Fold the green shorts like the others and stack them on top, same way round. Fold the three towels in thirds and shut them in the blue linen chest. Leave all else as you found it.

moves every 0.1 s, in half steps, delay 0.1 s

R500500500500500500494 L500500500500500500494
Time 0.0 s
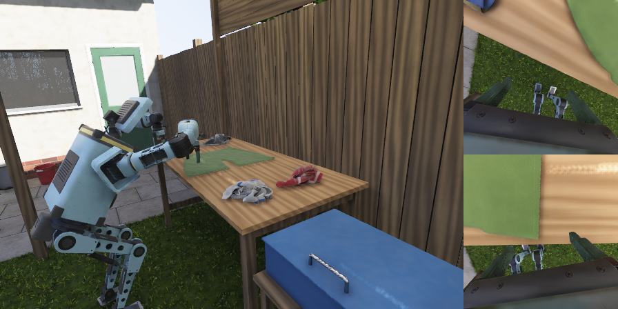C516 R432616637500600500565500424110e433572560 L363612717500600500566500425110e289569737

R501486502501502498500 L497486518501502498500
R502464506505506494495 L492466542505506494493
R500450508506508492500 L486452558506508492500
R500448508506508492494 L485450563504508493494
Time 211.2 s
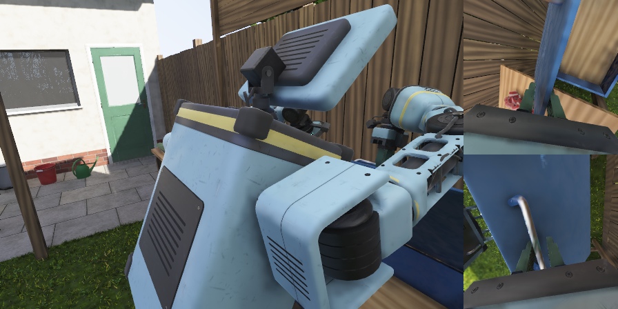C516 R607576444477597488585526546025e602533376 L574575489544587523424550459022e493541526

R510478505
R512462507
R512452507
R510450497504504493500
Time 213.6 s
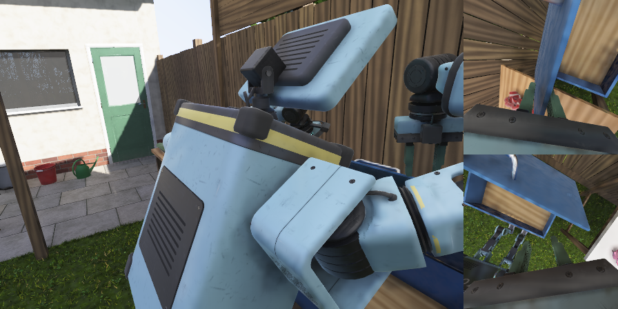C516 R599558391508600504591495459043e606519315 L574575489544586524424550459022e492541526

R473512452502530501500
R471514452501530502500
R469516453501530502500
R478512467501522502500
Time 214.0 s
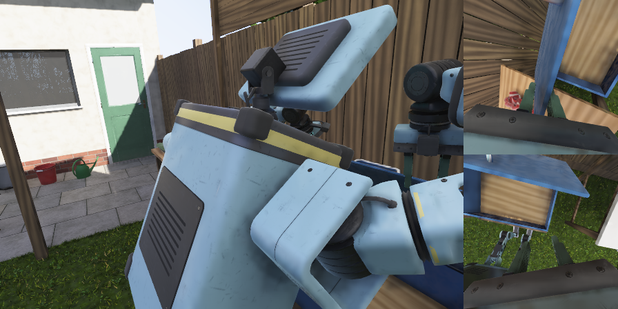C516 R593560382508600504581496441043e602520304 L574575489544586524424550459022e492541526

R490506486501510502503
hold
hold
R500500500
hold
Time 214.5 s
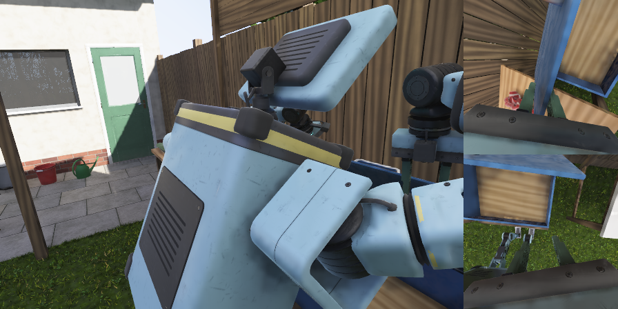C516 R590561377507600504574497433046e601522300 L574575489544586524424550459022e493541526

hold
L502498501
L513490509502500499500
L525482515501500498503
L532478517501500498500
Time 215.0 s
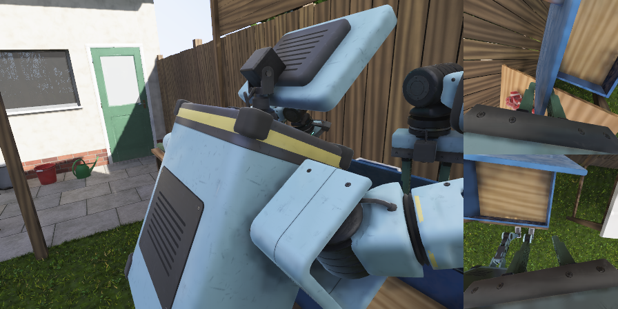C516 R590561377507600504574497433046e601522300 L575574490545586524424551459022e493541526

L533478519501500498500
L535480519
L535480519503500497500
L537480518
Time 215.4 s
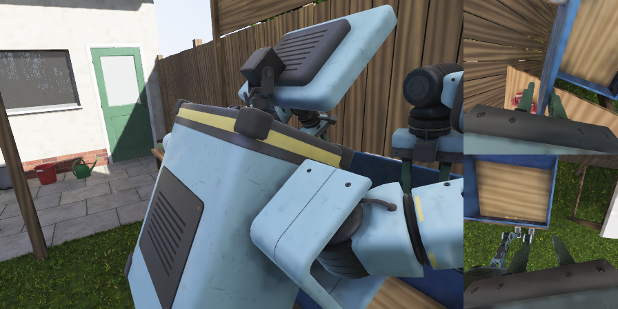C516 R590561377507600504575497433046e601522300 L582569494546585525425552459026e496540525

L537480520503500495504
L539482520502502493500
L539482520503502495500
L539484520503500495500e518486490
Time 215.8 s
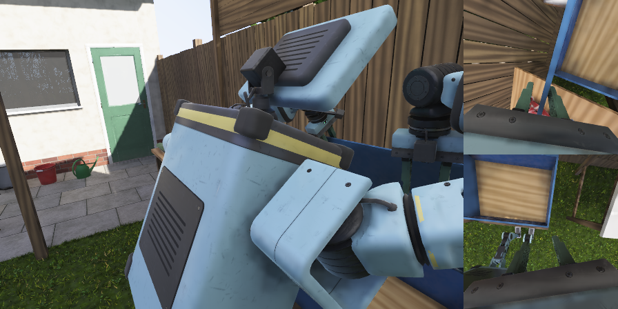C516 R590561377507600504575497433046e601522300 L589565497548584526426555460030e500539524

L539486520503500495503e516488491
L537486520503500495500
L535488519502500493500
L535490519504500493500
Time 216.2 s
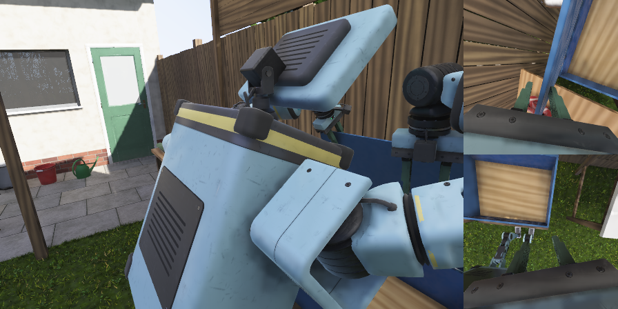C516 R590561377507600504575497433046e601522300 L599562502551581528428558461033e504537522

L535490519505500494504
L535490519503500495500
L535492519502500493500
L532494517502500493500
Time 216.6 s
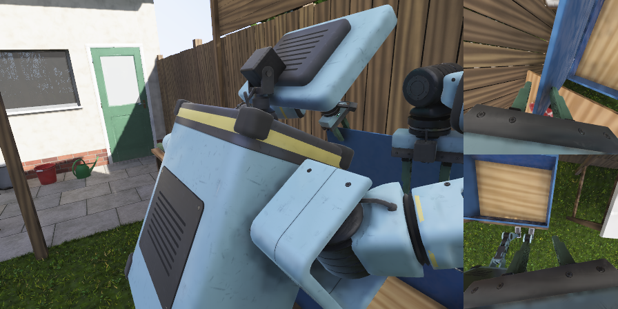C516 R590561377507600504575497433046e601522300 L606560506554579530431562463038e507537520

L532494516503500495503
L532494516503500497500
L532496516503500495500
L530498516503500495500
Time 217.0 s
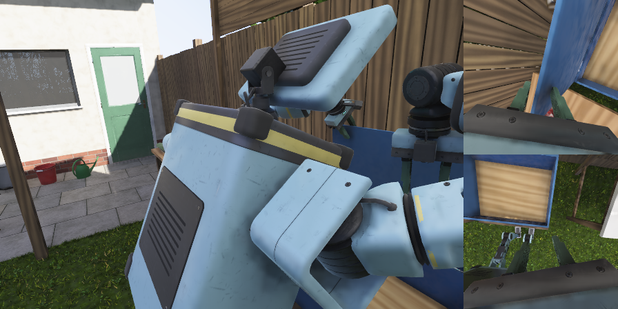C516 R590561377507600504575497433046e601522300 L613558510557576531433565464041e511537518

L527498515
L517498509501500498500
hold
hold
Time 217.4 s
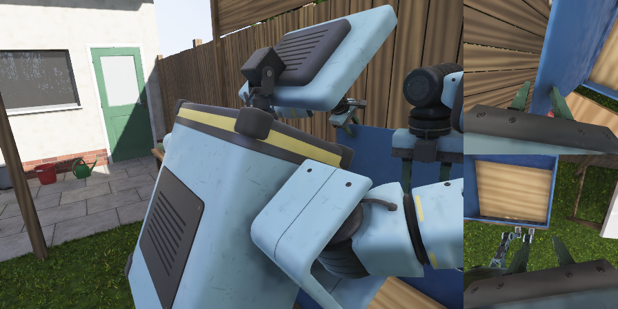C516 R590561377507600504575497433046e601522300 L618558513559574532434567465041e514538516

L500500500500500500503
L505500503499500498503
L508500506501500498500
L510500505
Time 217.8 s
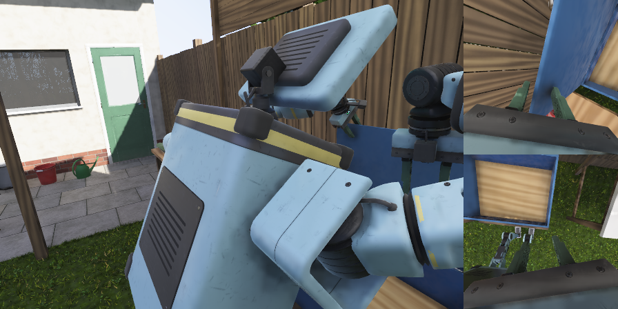C516 R590561377507600504575497433046e601522300 L618558513559574532435567465044e514538517

L510500505501500498500
L510500505e503492497
L511498507501500498500
L512498507
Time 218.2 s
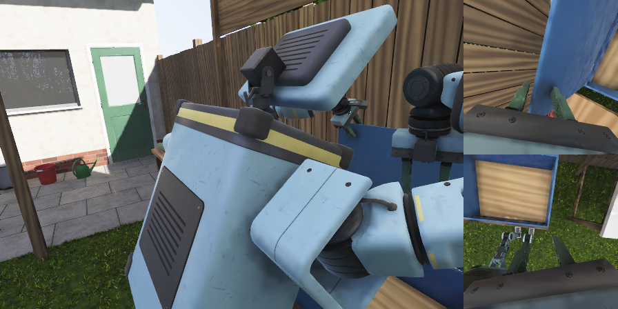C516 R590561377507600504575497433046e601522300 L620558514560573533436569466044e515538516

L510500505501500498500
L510500505
L511500507501500498503
L512500507
